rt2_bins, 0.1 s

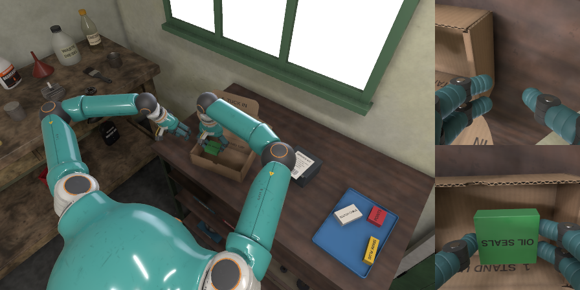R 532 68 924, 9 1 -100, -4 100 1, 50, tips 0 -34 145, 12 34 146, -12 33 146. L 521 207 933, 37 -22 -90, -1 97 -24, 27, tips 0 23 145, 12 -22 147, -12 -22 147. Base. Camera -66 -305 1735, 57 34 -75, 47 -88 -4

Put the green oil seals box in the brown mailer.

0 126 128 114 128 128 128 184 128 128 128 128 128 128 128 128 128 128 128 128 128 128 128 198 128 128 128 128 128 128 128 128 128 128 128 128
